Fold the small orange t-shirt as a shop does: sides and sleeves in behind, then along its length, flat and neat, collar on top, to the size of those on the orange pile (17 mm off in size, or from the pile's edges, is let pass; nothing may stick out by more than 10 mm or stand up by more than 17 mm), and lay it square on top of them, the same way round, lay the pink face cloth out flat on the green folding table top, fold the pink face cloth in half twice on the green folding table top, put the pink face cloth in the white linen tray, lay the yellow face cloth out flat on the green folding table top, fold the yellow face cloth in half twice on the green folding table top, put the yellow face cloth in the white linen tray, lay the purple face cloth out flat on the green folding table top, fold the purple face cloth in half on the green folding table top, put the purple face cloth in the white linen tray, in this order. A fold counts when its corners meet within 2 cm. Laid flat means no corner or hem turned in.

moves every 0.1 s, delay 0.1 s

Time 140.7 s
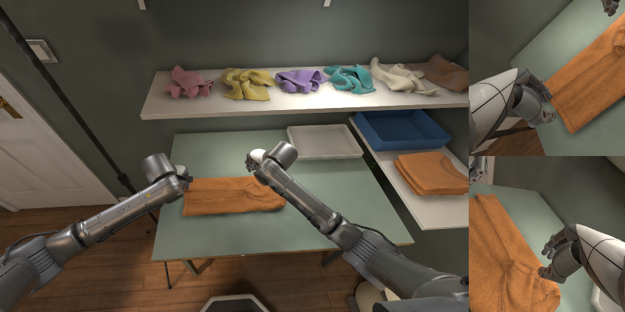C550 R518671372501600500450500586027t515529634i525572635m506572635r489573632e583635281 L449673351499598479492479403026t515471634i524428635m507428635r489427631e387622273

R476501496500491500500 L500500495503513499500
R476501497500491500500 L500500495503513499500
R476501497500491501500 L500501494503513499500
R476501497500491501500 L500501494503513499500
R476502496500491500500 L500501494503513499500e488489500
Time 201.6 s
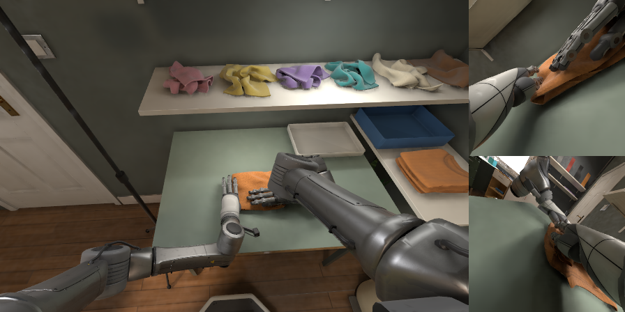C550 R537698347459591498409459495038t531606599i529655604m505666610r481657605e534602319 L498698349498591541506541409039t530395601i529345605m505334610r481343605e421636275

hold
R500500499t499496504
hold
Rt499496505
Rt499496505
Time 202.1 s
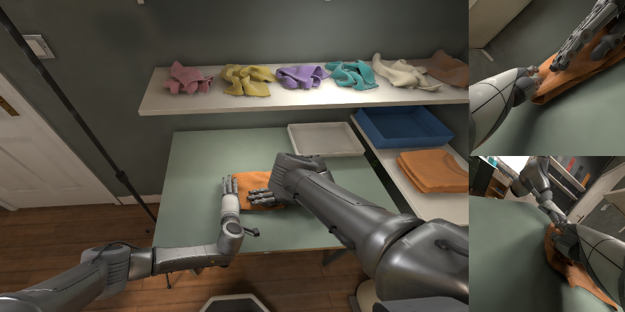C550 R537698347459591497409459495039t531606599i529655604m505666610r481657605e534602319 L498698349498591541506541409039t530395601i529345605m505334610r481343605e421636275

R500499499t499496505 L500498499
R500493499e499493504 L500491499
R500486499t499496505e497486508 L499484499
R499483499e497483510 L496478499
R498483499t500499501e498483510 L493475498
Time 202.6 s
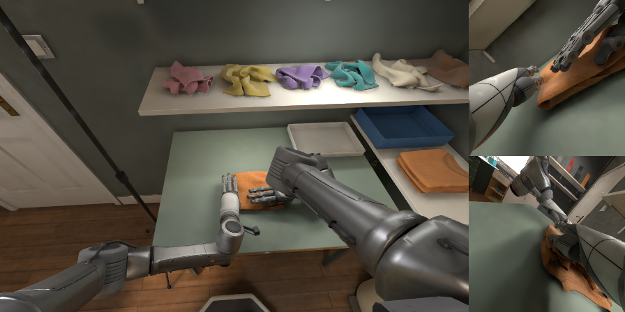C550 R537694346460591498409460495042t530602604i529655604m505666610r481657605e533599321 L497693349498591541506541409039t530395601i529345605m505334610r481343605e420636275

R496485499t501502497e497486507 L487476497500497500500
R494488499t501503497e496489505 L480478497499495500500
R492491498e496490504 L474480496499494500500
R491493498e495491503 L470483496499492500500
R489495498t500501499e495492502 L469484496498491500500
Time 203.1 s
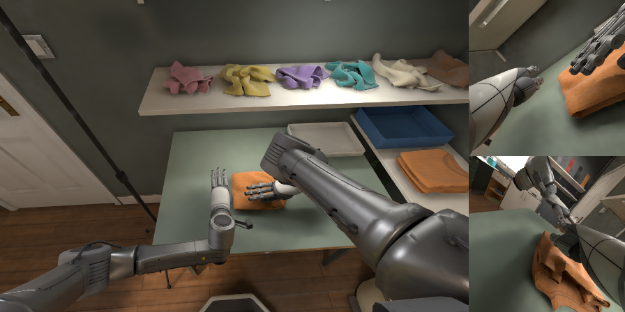C550 R534688346460592498409460495040t530604602i529655604m505666610r481657605e530591324 L487681348496592540513540409039t530395601i529345605m505334610r481343605e411634274

R488496497e496493502 L471484496498491500500
R489498497e496494501 L474485496498490500500
R489499498e497495501 L475486496498490500500
R488499498e497495501 L477486497497489500500
R487500498e497495501 L477486497495487499500
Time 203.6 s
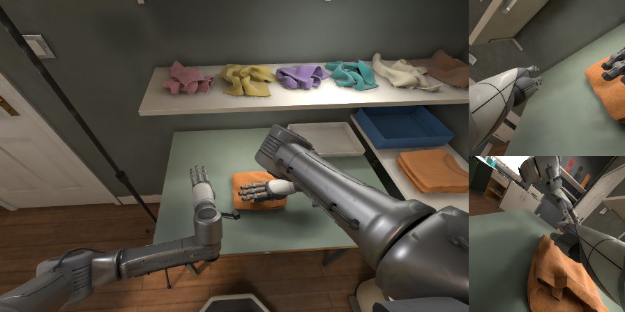C550 R528687345460592498409460495039t530605601i529655604m505666610r481657605e527587325 L471673346490594534530535411039t530395601i529345605m505334610r481343605e404633270

R485500498e497494502 L477487497495486498500
R485501498e498494502 L477488498495486498500
R486501498e497497500 L479490498495487498500
R488501498 L482491498495487498500
R490501498 L487493499496489499500
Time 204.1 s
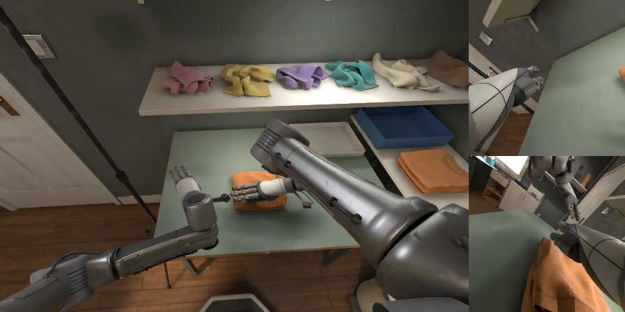C550 R521688345460592498409460495039t530605601i529655604m505666610r481657605e524584326 L460668344488597523551526418039t530395601i529345605m505334610r481343605e403634267

R493501498 L491495499497493499500
R496500498 L496497499498496500500
L499499499
hold
hold
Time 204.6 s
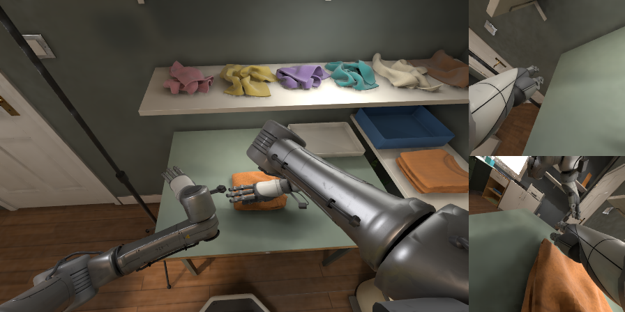C550 R517688344460592498409460495039t530605601i529655604m505666610r481657605e522584325 L455666344488598517561521424039t530395601i529345605m505334610r481343605e405635267

hold
hold
L501499499
L502499499
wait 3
R500504499
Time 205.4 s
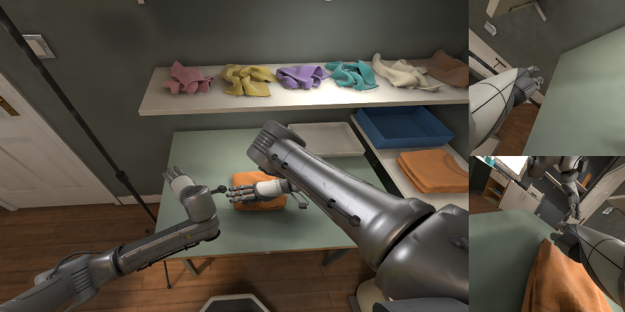C550 R517688344460592498409460495039t530605601i529655604m505666610r481657605e522584325 L456666344487598517561521423039t530395601i529345605m505334610r481343605e405635267

R500508499
R501510499
R501509499
R500509499
R500509500
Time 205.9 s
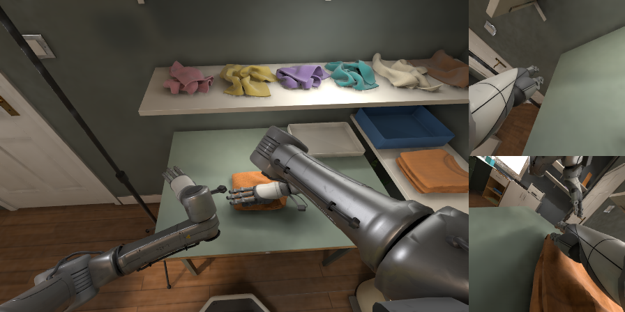C550 R517693344460591497409460495039t530605601i529655604m505666610r481657605e524588324 L456666344487598517561521423039t530395601i529345605m505334610r481343605e405635267

R501510499
R501509498e509507500
R501505499
hold
R500500499
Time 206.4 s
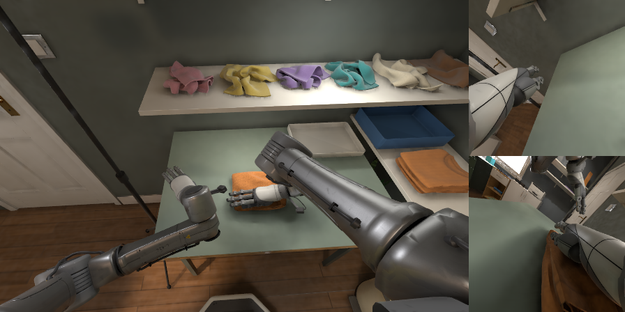C550 R517698344460591497409460495038t531606600i529655604m505666610r481657605e527591323 L456666344487598517561521423039t530395601i529345605m505334610r481343605e405635267

Rt500498502
hold
Rt499497503
hold
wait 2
R500490499t499497503
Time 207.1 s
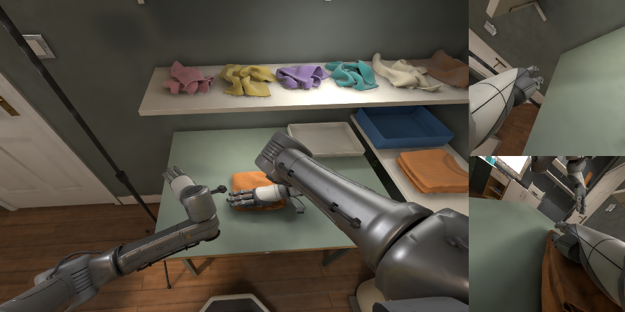C550 R517698344460591497409460495039t531605600i529655604m505666610r481657605e527591323 L456666344487598517561521423039t530395601i529345605m505334610r481343605e405635267

R500480499t499497504
R500473501
R501469503t500501499
R504469512499502500500t501502497
R507472521498504500500
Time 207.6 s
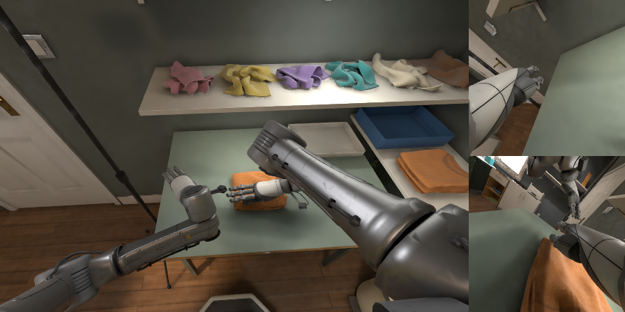C550 R518687345460592498409460495042t530602603i529655604m505666610r481657605e522583325 L456666344487598517561521423039t530395601i529345605m505334610r481343605e405635267

R509478527497505500500t500501499
R510486530497506500500e518492510
R510492531497506500500e523496510
R509494532497507500500
R509495534498508500500
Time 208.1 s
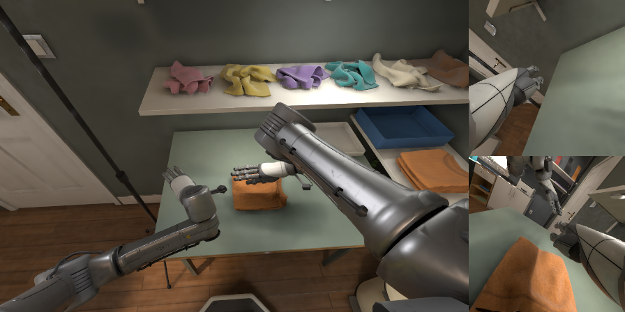C550 R522677360460592497408460506040t530604601i529655604m505666610r481657605e527576330 L456666344487598517561521423039t530395601i529345605m505334610r481343605e405635267

R509496534498508500500e518510502
R507498526498506500500e512514499
R504499517499504500500e508512498
R502499508e504507498
hold
